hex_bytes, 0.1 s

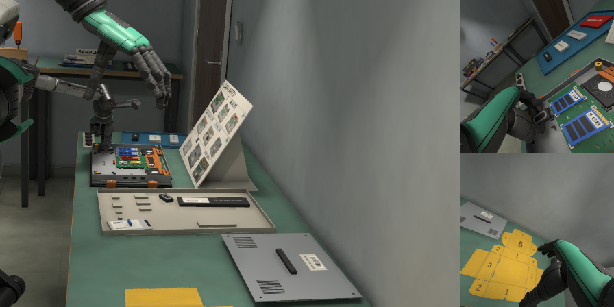R -148 216 1038, 0 100 0, 100 0 -6, 96, tips 15 -12 123, 21 106 124, 4 106 125, -13 107 122, -28 104 102. L -364 617 2139, -1 100 4, 21 4 -98, 19, tips 14 -30 124, 24 -64 125, 6 -64 125, -10 -43 56, -22 -42 51. Base. Camera 658, 2 27 96, 100 -8 0

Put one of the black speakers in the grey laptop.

800800800800800800000800800800800800800800800800800800800800800800800800800800800800F357F387382680D7C080D8007CD80D800800800800800800800800800
